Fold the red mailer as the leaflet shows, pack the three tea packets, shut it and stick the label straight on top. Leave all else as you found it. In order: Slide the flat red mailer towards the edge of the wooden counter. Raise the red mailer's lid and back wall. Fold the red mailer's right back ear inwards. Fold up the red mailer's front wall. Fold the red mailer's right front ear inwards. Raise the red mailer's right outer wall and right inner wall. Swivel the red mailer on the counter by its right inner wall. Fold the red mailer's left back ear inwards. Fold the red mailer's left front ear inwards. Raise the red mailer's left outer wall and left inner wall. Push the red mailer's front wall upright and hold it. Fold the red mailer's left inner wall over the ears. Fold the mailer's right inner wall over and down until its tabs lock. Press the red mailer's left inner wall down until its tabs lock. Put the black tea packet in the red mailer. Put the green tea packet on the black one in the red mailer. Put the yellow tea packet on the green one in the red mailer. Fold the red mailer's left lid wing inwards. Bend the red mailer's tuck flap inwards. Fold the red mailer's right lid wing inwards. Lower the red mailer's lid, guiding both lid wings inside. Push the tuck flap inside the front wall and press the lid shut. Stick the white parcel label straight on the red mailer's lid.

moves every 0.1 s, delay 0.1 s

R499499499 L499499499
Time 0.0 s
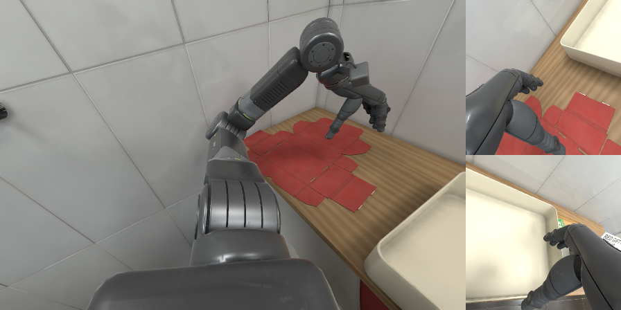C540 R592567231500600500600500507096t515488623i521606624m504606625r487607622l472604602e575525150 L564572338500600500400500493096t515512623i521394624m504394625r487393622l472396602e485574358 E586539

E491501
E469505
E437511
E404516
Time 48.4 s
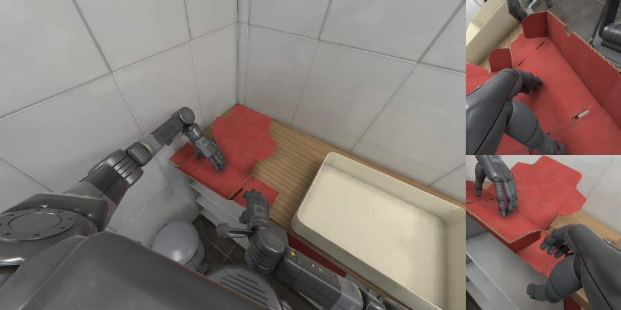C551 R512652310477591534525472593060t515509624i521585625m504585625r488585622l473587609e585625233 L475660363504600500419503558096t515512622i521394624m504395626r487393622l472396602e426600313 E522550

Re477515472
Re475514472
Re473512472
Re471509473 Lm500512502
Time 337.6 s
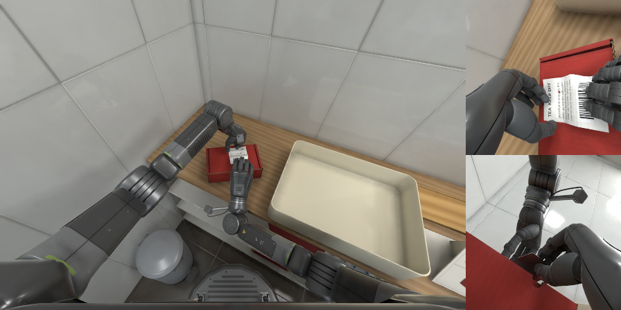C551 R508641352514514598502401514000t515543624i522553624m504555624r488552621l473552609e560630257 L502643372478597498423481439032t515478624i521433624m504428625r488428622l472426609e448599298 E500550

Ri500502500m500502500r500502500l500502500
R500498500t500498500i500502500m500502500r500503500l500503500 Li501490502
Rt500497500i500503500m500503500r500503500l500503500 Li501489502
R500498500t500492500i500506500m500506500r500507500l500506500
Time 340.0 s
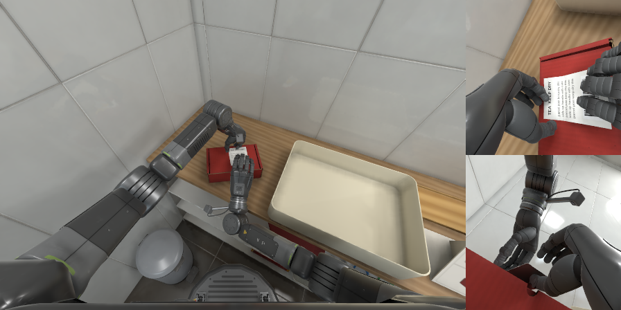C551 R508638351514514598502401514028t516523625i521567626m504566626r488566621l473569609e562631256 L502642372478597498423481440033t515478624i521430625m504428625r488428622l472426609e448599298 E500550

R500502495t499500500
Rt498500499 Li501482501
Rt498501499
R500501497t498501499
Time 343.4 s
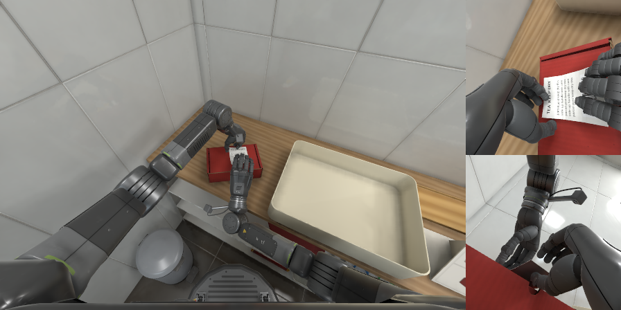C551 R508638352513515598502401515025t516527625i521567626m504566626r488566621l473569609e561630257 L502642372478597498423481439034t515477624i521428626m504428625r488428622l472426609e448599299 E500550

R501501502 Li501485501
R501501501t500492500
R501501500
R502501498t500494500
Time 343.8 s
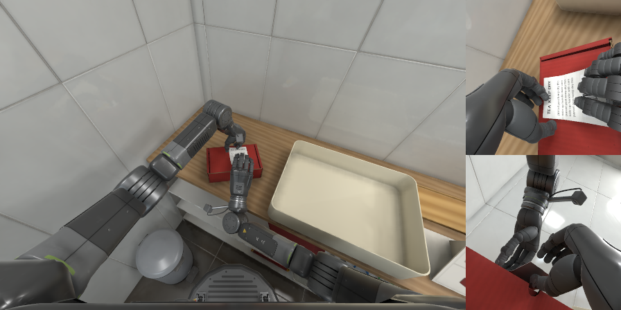C551 R508638352513515598502401514027t515524625i521567626m504566626r488566621l473569609e561630257 L502642372478597498423481439034t515477624i521428625m504428625r488428622l472426609e448599298 E500550

R502501497t500495500
R501502496t499496500 Li501485501
R501502495
R501502496t498497501
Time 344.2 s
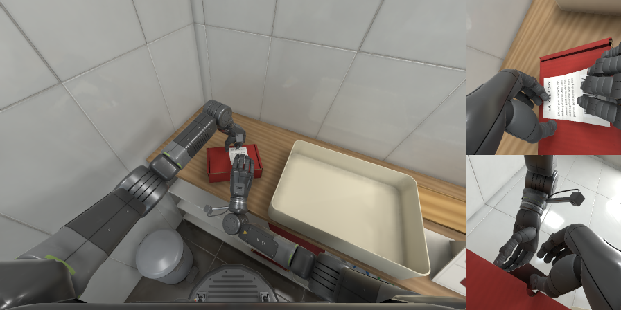C551 R508638350514514598502401514027t516524624i521567626m504566626r488566621l473569609e562631256 L502642372478597498423481440034t515477624i521428625m504428625r488428622l472426609e448599298 E500550

hold
Rt498498501
R502501500t499499500
Rt499500500
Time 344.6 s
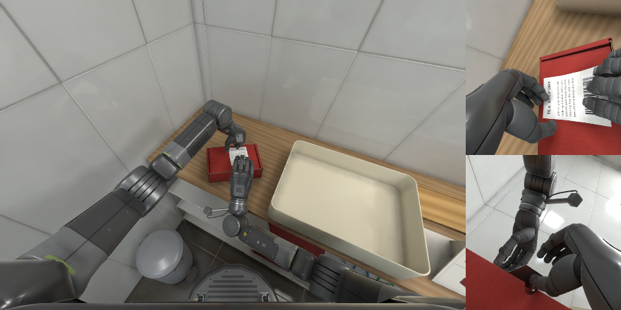C551 R508638349514514598502401514028t515524625i521567626m504566626r488566621l473569609e562631255 L502642372478597498423481439034t515477624i521429625m504428625r488428622l472426609e448599298 E500550

hold
R500500500t499501500 Li501485502
R501499493
R503497484t500502500
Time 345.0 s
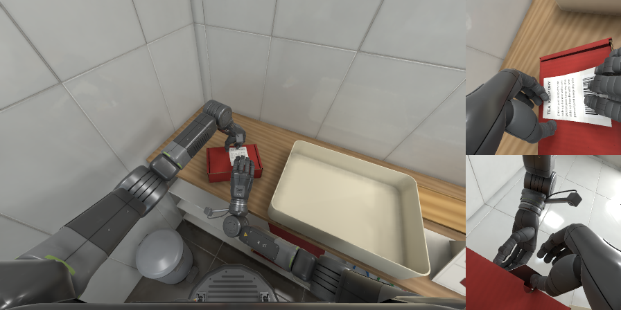C551 R508638349514515598502401514027t515524625i521567626m504566626r488566621l473569609e562631255 L502642372478597498423481439034t515477624i521429625m504428625r488428622l472426609e448599298 E500550

R507495480t501502499
R511492479t501502499
R519487479
R527483479
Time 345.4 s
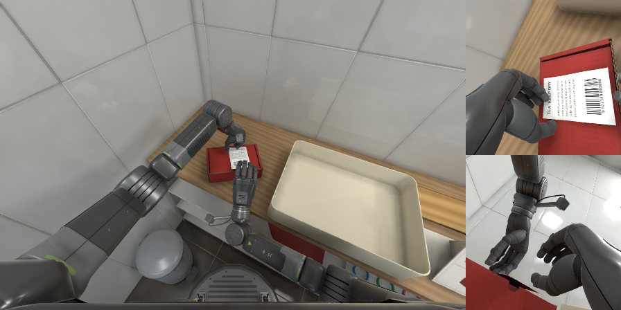C551 R512636340513515598502401515024t515527624i521567626m504566626r488566621l473569609e571632247 L502642372478597498423481440034t515477624i521429626m504428625r488428622l472426609e448599298 E500550

R533481480 Li501485500
R537481480
R540481481
R539483484 Li501485501
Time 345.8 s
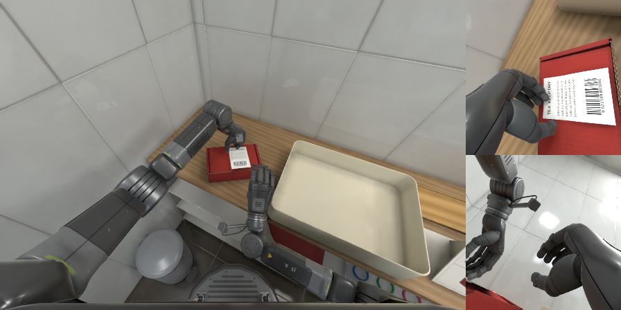C551 R524629332513515598502401515024t515527624i521567626m504566626r488566621l473569609e583630241 L502642372478597498423481439034t515477624i521429625m504428625r488428622l472426609e448599298 E500550

R525489490
hold
hold
hold
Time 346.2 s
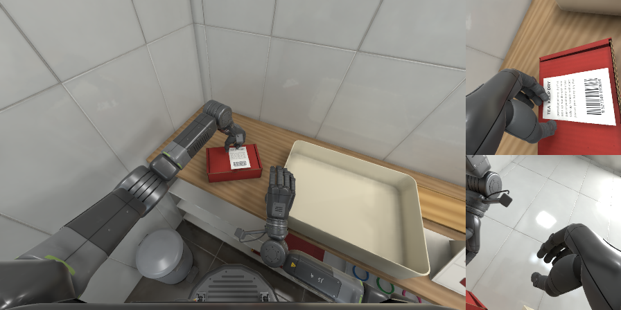C551 R534624327513515598502401514024t515527624i521567626m504566626r488566621l473569609e594626236 L501642372477597498423481439034t515477624i521429625m504428625r488428622l472426609e447599298 E500550

Li502485502
hold
R500501503
hold
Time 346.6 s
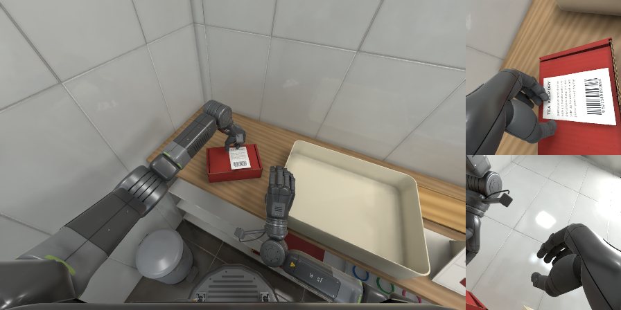C551 R534624327514514598502401514024t515527624i521567626m504566626r488566621l473569609e594626236 L502642372478597498423481439034t515477624i521429625m504428625r488428622l472426609e448599298 E500550

hold
hold
L500498499
L499489498498500501500i501484502
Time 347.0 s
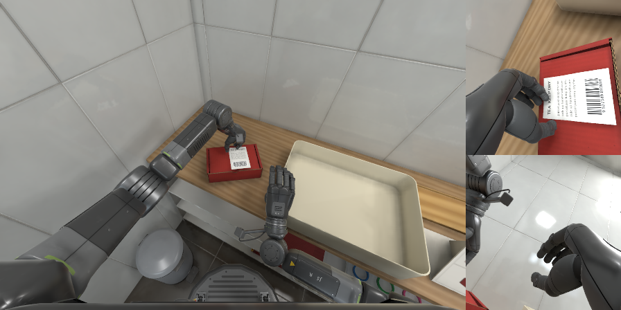C551 R534624327514514598502401514024t515527624i521567626m504566626r488566621l473569609e594626236 L502642372478597498423481439034t515477624i521429625m504428625r488428622l472426609e448599298 E500550

R500500501 L498489496493498499500i501488501
L497493493487496497500i499507499
L496498489483495495500i499514499
L496500490485496495500i499513498
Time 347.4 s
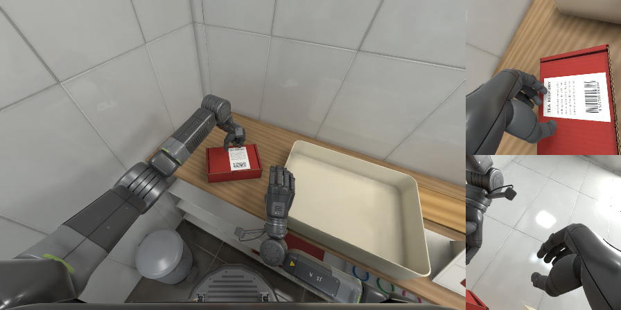C551 R534624327514515598502401514024t515527624i521567626m504566626r488566621l473569609e593626235 L501639368480597484424475440039t515478624i522418627m504428625r488428622l472426609e449596300 E500550

L497508493491497497500i499507499
L499515497496499499500
L500512499i500501500
L499504499500500500500m500499501
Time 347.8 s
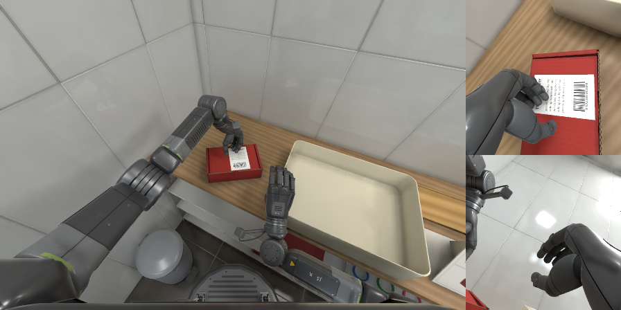C551 R534624327514515598502401514024t515527624i521567626m504566626r488566621l473569609e593626235 L500642366485595472425471440034t515478624i521428625m504430624r488429621l472426609e450595300 E500550

L498495498
L499487498m500497502r499497501
L507487500r499499500
L514494500m500499500
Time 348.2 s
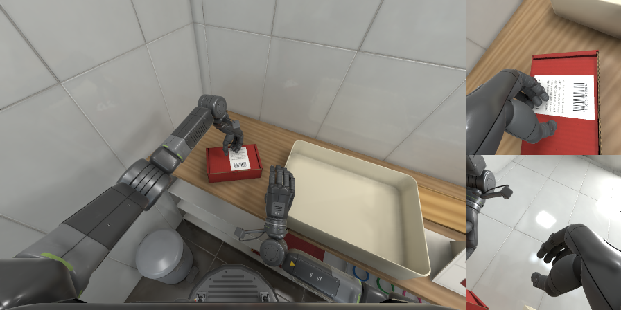C551 R534624327514515598502401514024t515527624i521567626m504566626r488566621l473569609e593626235 L500640366485595472425471440034t515478624i521429625m504429625r488428622l472426609e450595300 E500550

L518499500m500501499r500501500e510489505
L518501500e507488506
L511508500e504492504
L503516500e500498501
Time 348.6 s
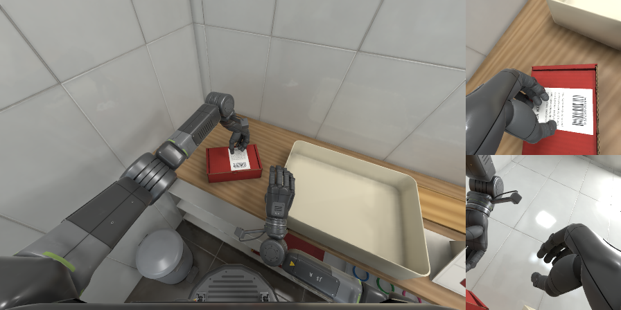C551 R534624327514515598502401514024t515527624i521567626m504566626r488566621l473569609e593626235 L508640366485595472425470440034t515478624i521429625m504429625r487428622l472426609e454590302 E500550

L499512500
L497504499m500498501r500498500
L496495499
L496487498m500497502r500497501e492495503
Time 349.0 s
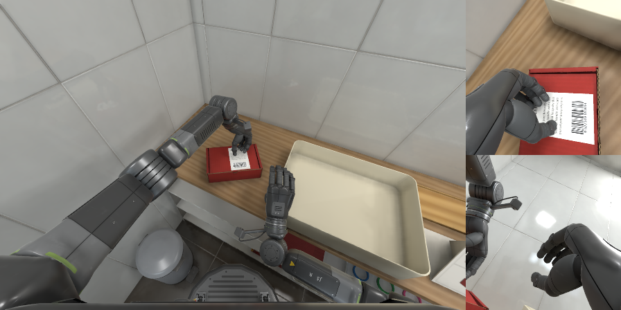C551 R534624327514514598502401514024t515527624i521567626m504566626r488566621l473569609e593626236 L509642367485595473425471440033t515478624i521429625m504430624r487430621l472426609e453590303 E500550

L495487492
L494494484m500499500
L492501479m500501499r500501500
L492502480
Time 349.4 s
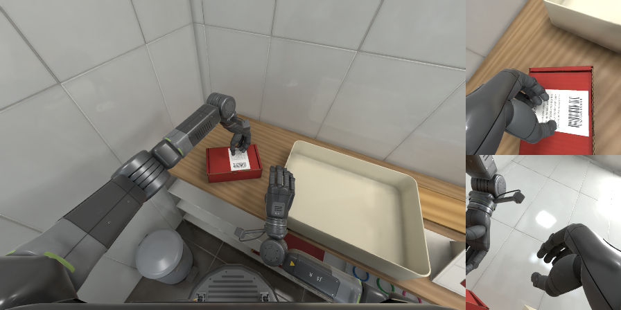C551 R534625327514515598502401514024t515527624i521567626m504566626r488566621l473569609e593626235 L507639363485595472425471440034t515477624i521429625m504428626r487427622l472426609e448591302 E500550

L495509488
L498515496
L500512499
L499504499
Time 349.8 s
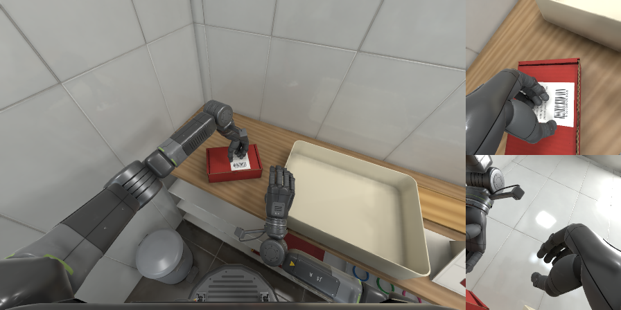C551 R534624327514514598502401514024t515527624i521567626m504566626r488566621l473569609e593626236 L505643358485595473425471440033t515477624i521429625m504430624r487430622l472426609e444596299 E500550

L498495498m500497501r500497500
L499487497m500497502r500496500
L504487493m500498501r500498500
L509494486
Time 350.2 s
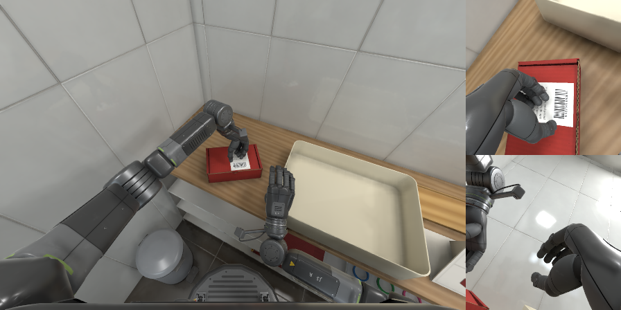C551 R534624327514515598502401514024t515527624i521567626m504566626r488566621l473569609e593626235 L505640357485595473425471440034t515477624i521429625m504428626r487428621l472426609e443596299 E500550

L511500482m500501500r500501500
L510502483
L506509489
L502516495
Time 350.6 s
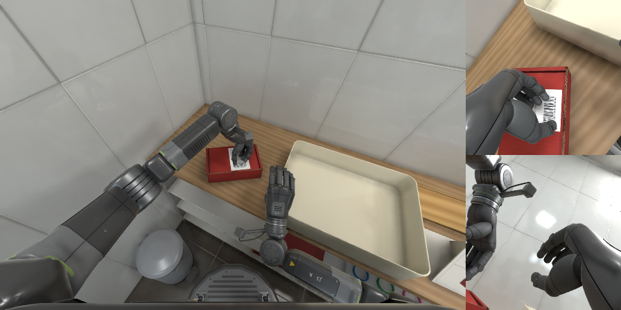C551 R534624327514515598502401514024t515527624i521567626m504566626r488566621l473569609e593626236 L509640352485595473425471440034t515477624i521429625m504429626r487428621l472426609e443598298 E500550

L500513499
L498504499
L497495499m500496501r500498501
L496487499m500496501r500498501
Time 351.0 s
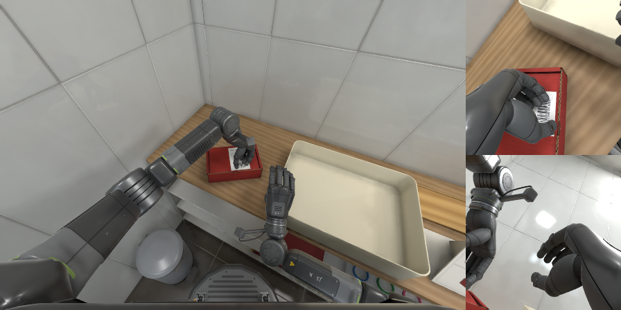C551 R534624327514514598502401514024t515527624i521567626m504566626r488566621l473569609e593626236 L510643351485595473425471440032t515477624i521429625m504431625r487429621l472426609e443600297 E500550

L491487498
L485494496
L481499495m500501500
L482501496
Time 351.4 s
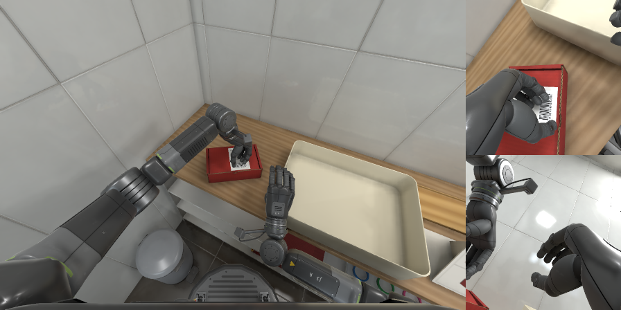C551 R534624327514515598502401514024t515527624i521567626m504566626r488566621l473569609e593626235 L506640350485595473425471440034t515477624i521429625m504428625r487428622l472426609e439600296 E500550

L488509497
L495516499
L500512499
L500505499r500499500
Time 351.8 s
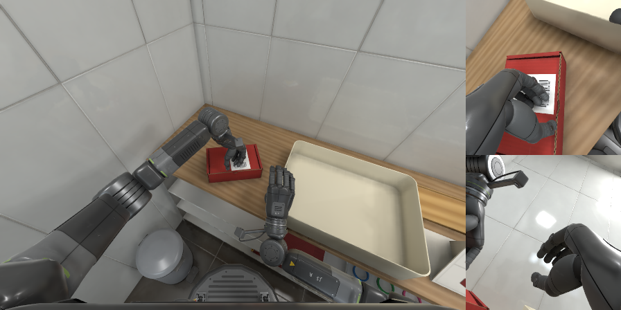C551 R534624327514514598502401514024t515527624i521567626m504566626r488566621l473569609e593626236 L502643349485595473425471440032t515477624i521430625m504431624r488430621l472426609e437602295 E500550

L499495499m500496501
L498485498r500497501
L496473498
L491469496501500500500r500499500
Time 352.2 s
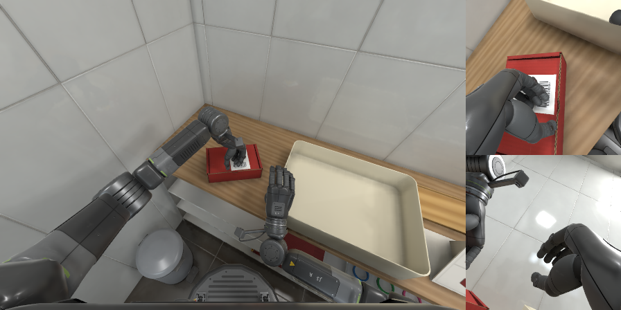C551 R534624327514515598502401514024t515527624i521567626m504566626r488566621l473569609e593626235 L502639349485595472425471440034t515477624i521429625m504428625r487428622l472426609e436600296 E500550

L479472493503501501500m500501500r500501500e477493501
L468480490505502502500
L459485488507502503500
L455487487507502503500
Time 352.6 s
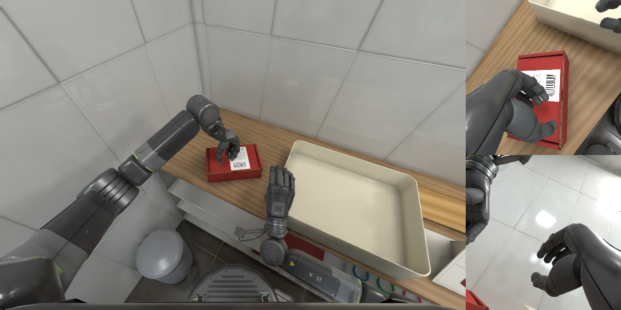C551 R534624327514515598502401514024t515527624i521567626m504566626r488566621l473569609e593626235 L492629346483596479425473440034t515477624i521429625m504429625r487428622l472426609e423599294 E500550

L454488487508502503500
L454489488508502503500
L454489488508502503500
L458489488507502503500
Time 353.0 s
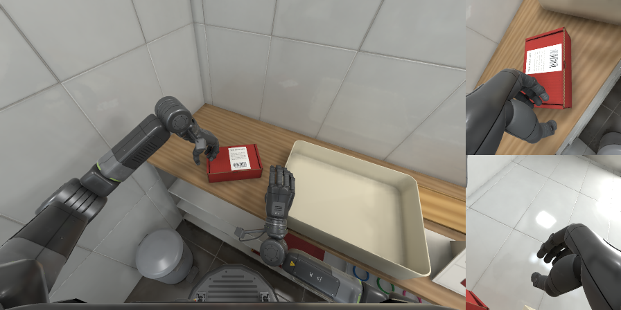C551 R534624327514514598502401514024t515527624i521567626m504566626r488566621l473569609e594626236 L475625342479597489424477439034t515477624i521429625m504429625r487428622l472426609e410599288 E500550

L473493492
L491497497501501501500
hold
L501499501500500500500
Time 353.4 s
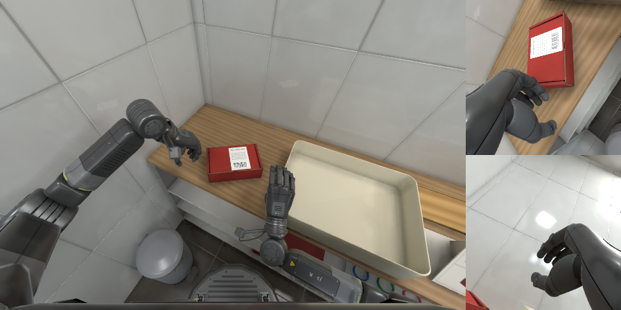C551 R535624327514514598502401514024t515527624i521567626m504566626r488566621l473569609e594626236 L463622339476597497423479439034t515477624i521429625m504429625r487428622l472426609e400597282 E500550

hold
L500500500
hold
hold
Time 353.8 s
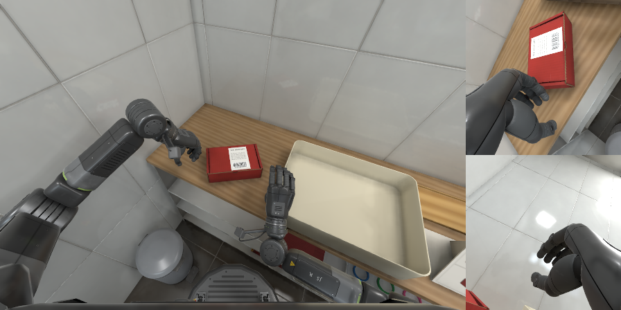C551 R534624327514514598502401514024t515527624i521567626m504566626r488566621l473569609e594626236 L463622339476597497424479439034t515477624i521429625m504429625r487428622l472426609e400597281 E500550

hold
hold
hold
hold
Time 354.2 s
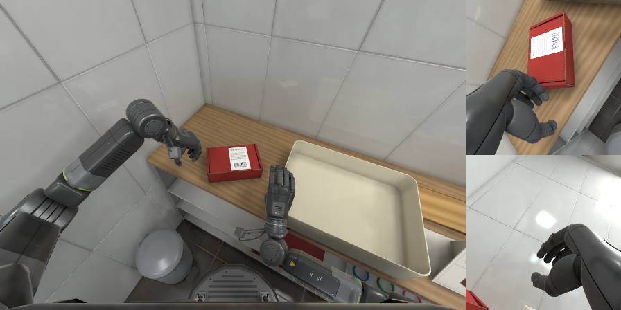C551 R534624327514514598502401514024t515527624i521567626m504566626r488566621l473569609e594626236 L463622339476597497424479439034t515477624i521429625m504429625r487428622l472426609e400597281 E500550

hold
hold
hold
hold
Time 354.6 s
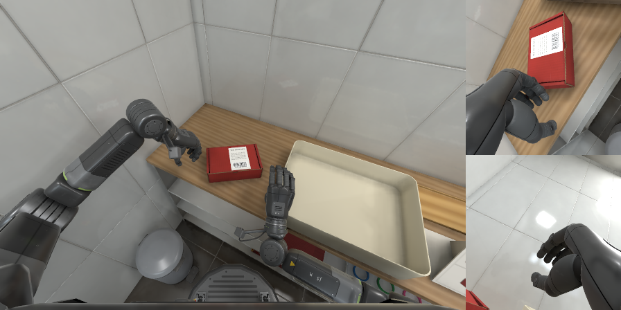C551 R534624327514514598502401514024t515527624i521567626m504566626r488566621l473569609e594626236 L463622339476597497424479439034t515477624i521429625m504429625r487428622l472426609e400597281 E500550

done
